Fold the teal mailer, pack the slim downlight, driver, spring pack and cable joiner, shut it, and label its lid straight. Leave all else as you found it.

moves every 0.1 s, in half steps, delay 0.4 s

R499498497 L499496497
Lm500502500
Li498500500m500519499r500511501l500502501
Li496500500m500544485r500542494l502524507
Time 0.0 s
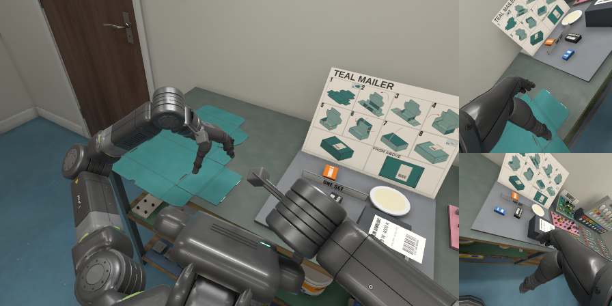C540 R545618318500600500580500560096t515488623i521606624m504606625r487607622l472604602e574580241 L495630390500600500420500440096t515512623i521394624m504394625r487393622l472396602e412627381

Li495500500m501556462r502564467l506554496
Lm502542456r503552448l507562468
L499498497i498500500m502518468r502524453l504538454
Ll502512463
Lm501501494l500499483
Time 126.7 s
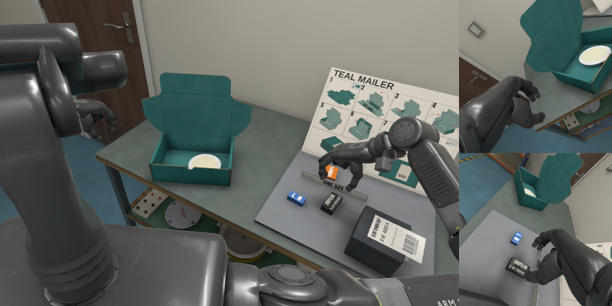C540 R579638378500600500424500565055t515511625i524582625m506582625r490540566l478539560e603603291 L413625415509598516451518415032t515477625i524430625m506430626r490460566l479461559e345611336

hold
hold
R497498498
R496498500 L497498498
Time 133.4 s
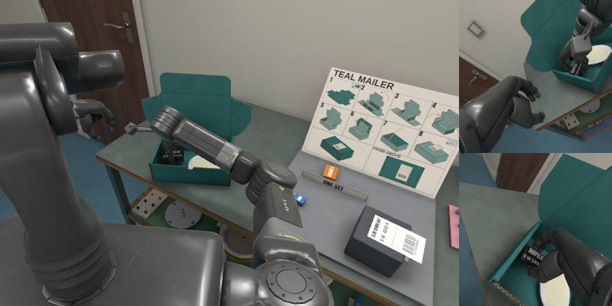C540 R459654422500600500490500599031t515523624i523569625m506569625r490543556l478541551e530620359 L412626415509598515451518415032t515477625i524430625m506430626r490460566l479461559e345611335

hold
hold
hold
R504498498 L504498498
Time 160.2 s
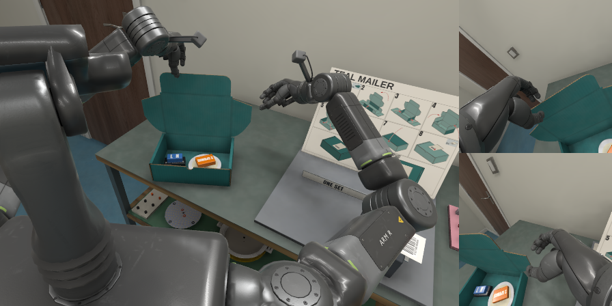C540 R530608434427566515520501598034t514522625i524572625m506571625r490540566l479539560e585607332 L469583436502593537493537407029t515475624i523432625m506431625r490460566l478461560e401587371

hold
R496500500
R494498499 L494498499
R492498498 L494498499
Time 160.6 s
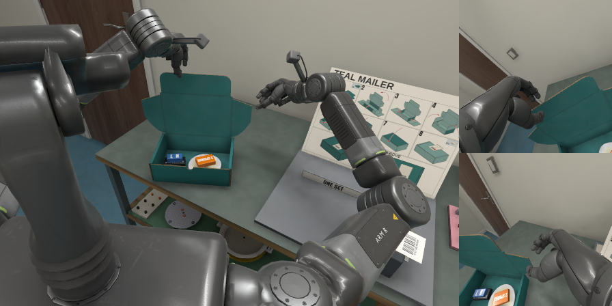C540 R529608435427566516521500598034t514522625i524572625m506571625r490540566l479539560e584607334 L470583436502593538493538408029t515475624i523432625m506431625r490460566l478461560e402587372

L494498499
R496498500
hold
hold
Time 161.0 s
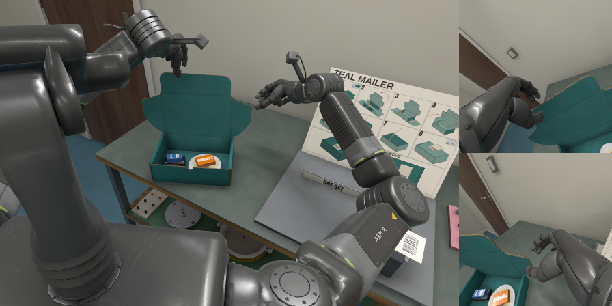C540 R528608435427567515521500598034t514522625i524572625m506571625r490540566l479539560e583607334 L469584436502593538493538408029t515475624i523432625m506431625r490460566l478461560e402588372

Rt501502500i500499500m500498500 L498510503t500499500i500502500m500501500
Rt501504500 L498524508t500496500i500505500m500505500
Rt501512497i499495499m500494498r500500498l500500498 L497534512i500505500
Rt500501500i500499500m500499500r499500500l500500499 L497532512t500496500i500505500m500505500
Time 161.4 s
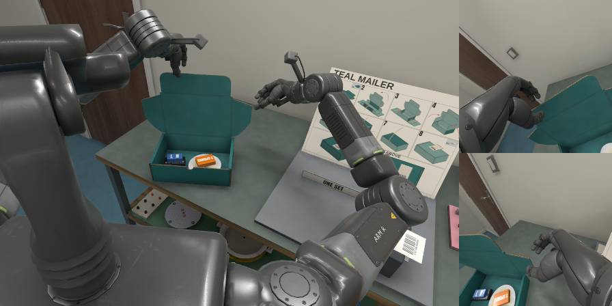C540 R528608435427567515521500598034t514522625i524572625m506571625r490540566l479539560e583607335 L469584437502593538493538408029t515475624i523432625m506431625r490460566l478461560e402588372

Rt500508498i500496499m500496499r500500499 L497532512t500497500i500505500m500505500
Rt500495501i501500501m500501501r500500501l500500501 L497530510t500497500i501500500m500505500
L497518505t500497500i500498500m500505500
L497504501t500497500m500505500
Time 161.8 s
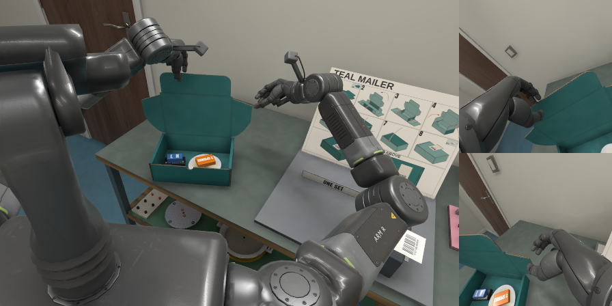C540 R528608435427567515521500598023t515529623i523569625m506567624r490540565l479539559e583607335 L469589439502593537493538408021t515472624i523436625m506436625r490460566l478461560e401590372

Rm500501500 Lt500497500m500505500
L498500496503500499500t500497500m500505500
L496502484515500498500t500496500m500505500
L495504469530500497500m500504500e465526493
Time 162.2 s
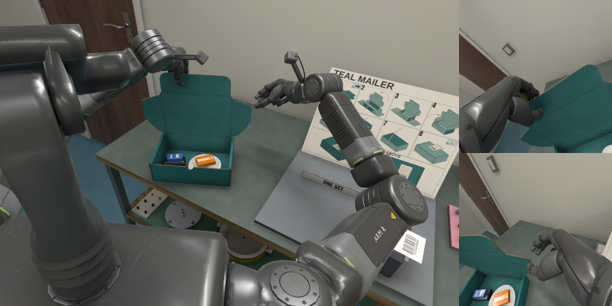C540 R528608435427567515521500598026t515527624i524568626m506568625r490540566l479539559e583607335 L469594441502593538493538408014t515468624i524437626m506442625r490460566l478461560e401594372

L495508462539500498500t499497501e458534491
L495512462541500497500t500497499i500503499m500503498e462538489
L495516469541500497500t501485494i499509497m499509494r500500498l500500498e469542489
L497518475541500497500t503476488i498514495m498515491r500500497l501500497e472542488
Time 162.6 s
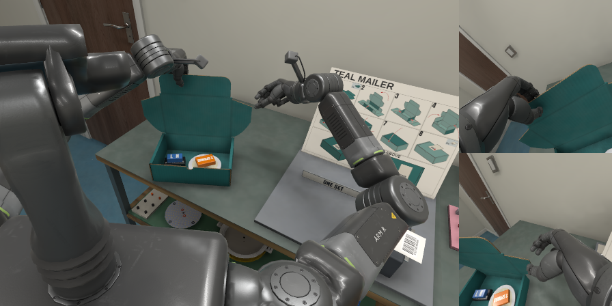C540 R528608435427567515521500598028t515525624i524568626m506568625r490540566l479539560e583607335 L469594439503590544494544410008t516465624i524436626m506447626r490460566l478461560e399596372

L497524477540500496500t503474487i498513495m498517490r500500497
L497528477540500496500t503477489i499509497m497519489r500500497l501499497
L497536477540500499500t503479490r500500497
L497546482540500499500i498510497m497520489r500500497l500500498
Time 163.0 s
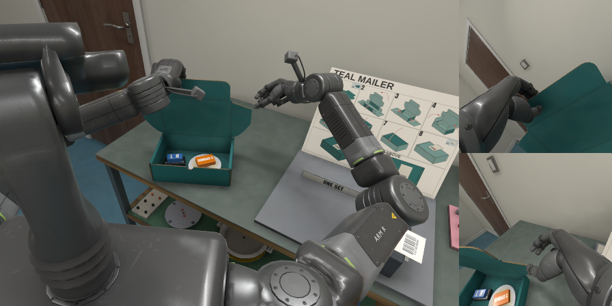C540 R528608435427567515521500598028t515525624i524568626m506568625r490540566l479539560e583607335 L468596433504573568495568427001t515460623i523442624m507446626r490460565l478461559e391603369

L497556489539500498500t503481491r500500497l500500498e490552482
L498562496536498498500t503480490i498510496m498518490l500500498
L499550502523498500500r500499497l500499498
L499536506
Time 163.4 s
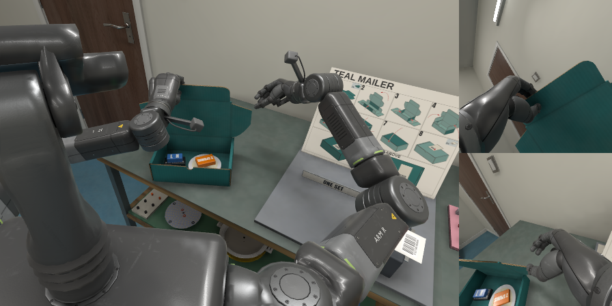C540 R528608435427567516521500598028t515525624i524568626m506568625r490540566l479539560e583607335 L468598429506550586496587450000t516457621i523442624m507445626r490460561l479460555e387612367

hold
Lr500499499l500499499
hold
hold
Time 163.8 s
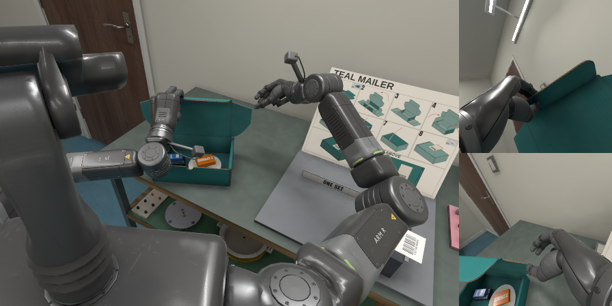C540 R528608435427567515521500598028t515525624i524568626m506568625r490540566l479539560e583607335 L468605427507529595498596471000t515453620i523441624m507442628r490460558l478460553e385620364

Lt503481490r499499499l500500499
R500496496
hold
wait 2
L498498499500500500500
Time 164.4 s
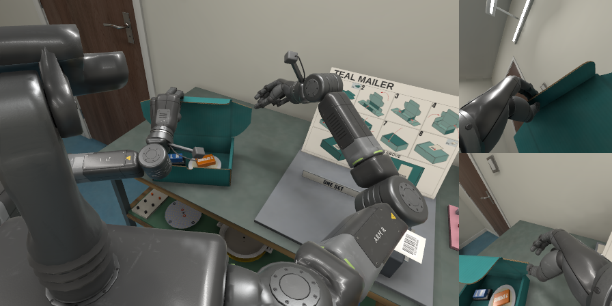C540 R528608435427567515521500598028t515525624i524568626m506568625r490540566l479539560e583607335 L468605427507529596498596471000t515454620i523441624m507442628r490458557l478458551e385621364

hold
hold
hold
L499498497500500500500
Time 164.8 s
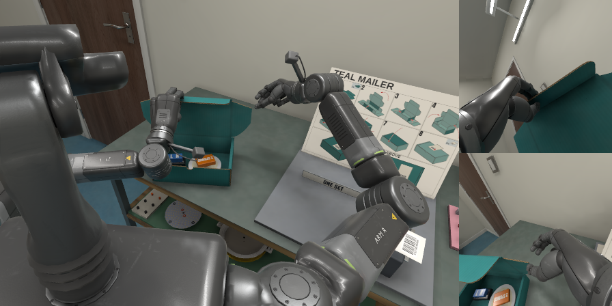C540 R528608435427567515521500598028t515525624i524568626m506568625r490540566l479539560e583607335 L468605427507529596498596471000t515454621i523441624m507442628r489458556l478459551e385621364

hold
hold
hold
hold
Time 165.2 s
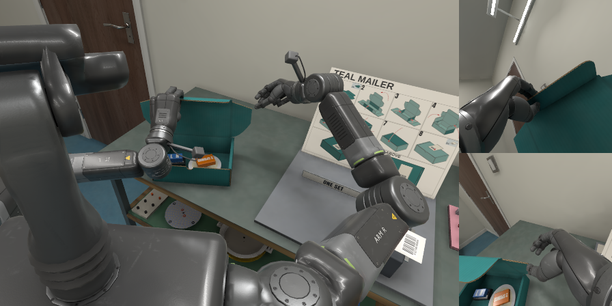C540 R528608435427567515521500598028t515525624i524568626m506568625r490540566l479539560e583607335 L468604427507528596498596472000t515454621i523442624m507442627r489458556l478459551e385621364

L500508504497500501500t502490495i500505498m499510495
L499518509493498500500t501500500i500501500m500501500
L498522511492498502500t500501500i500499500m500499500
L499518509t500502501i499499500m500500499
Lt500503500i499499499m500500499
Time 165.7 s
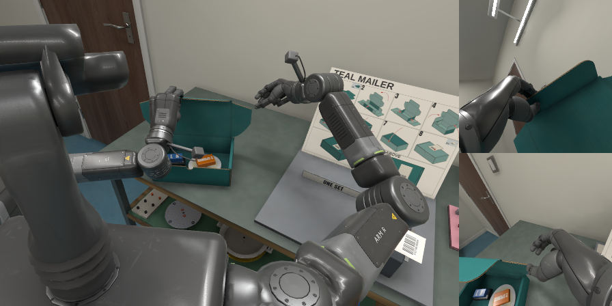C540 R528608435427567515521500598028t515525624i524568626m506568625r490540566l479539560e583607335 L468603426507527596498596473000t515454620i523442624m507443627r489458556l478459551e385621363

Lt500504500i500500499m500501498
Lt500513502i500493500m499493498r500500503l501501503
Lt500515503i501490500m499492497r500501504
Lt500514503i501490500m499494496r501503505l501502506
